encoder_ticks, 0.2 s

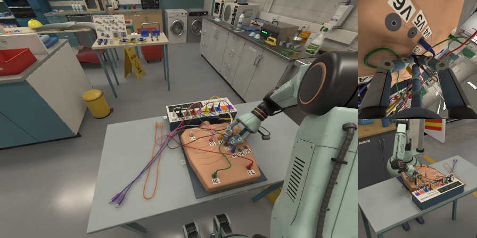R joints 35 24 101 34 87 -157, 346 -107 90, -16 71 -68, -19 66 73, 10, tips 0 -17 146, 11 4 146, -10 2 145. Torso joints 186. Base. Head -13 46. Camera 56 192 587, 68 -16 -72, -22 -97 0
2450,2324,3194,2436,3043,263,10,0,-17,146,11,4,146,-10,2,145,186,0,0,2048,1902,2569

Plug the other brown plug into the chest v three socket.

2450,2326,3196,2437,3039,262,0,0,-18,147,-5,0,138,6,0,138,186,0,0,2048,1902,2569
